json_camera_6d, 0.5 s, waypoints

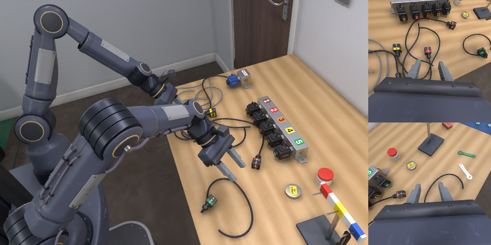R 156 144 845, 65 74 18, -57 63 -53, 46. L 4 -34 1070, 73 62 29, -21 61 -77, 46. Camera 835, -15 -71 -69
{"right": {"position": [0.156, 0.144, 0.845], "rotation": [0.506, -0.237, -0.829, -0.570, 0.629, -0.528], "gripper": 0.046}, "left": {"position": [0.004, -0.034, 1.070], "rotation": [0.650, -0.501, -0.571, -0.206, 0.608, -0.767], "gripper": 0.046}}

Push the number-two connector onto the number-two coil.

{"right": {"position": [0.222, 0.130, 0.844], "rotation": [0.527, -0.359, -0.770, -0.421, 0.676, -0.604], "gripper": 0.046}, "left": {"position": [0.075, -0.013, 1.067], "rotation": [0.548, -0.618, -0.564, 0.030, 0.687, -0.726], "gripper": 0.046}}
